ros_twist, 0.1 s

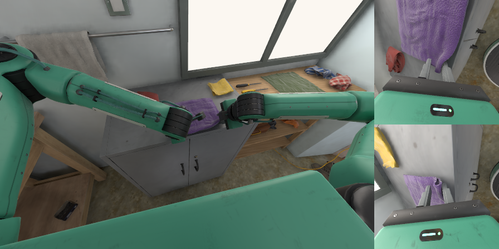R 482 -253 933, 56 4 -83, -83 -5 -56, 28. L 464 -31 933, 56 3 -83, -83 -5 -56, 28. Base. Head -12 50. Camera 130 -18 1362, 62 -13 -77, -21 -98 0

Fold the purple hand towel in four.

right_twist: {linear: {x: -0.032, y: -0.005, z: 0.064}, angular: {x: -0.03, y: 0.41, z: 0.08}}
right_gripper: {position: 0.032}
left_twist: {linear: {x: -0.034, y: -0.004, z: 0.082}, angular: {x: -0.05, y: 0.38, z: 0.13}}
left_gripper: {position: 0.033}
cmd_vel: {linear: {x: 0.000, y: 0.000}, angular: {z: 0.00}}
head: {pan: 0.00, tilt: 0.00}
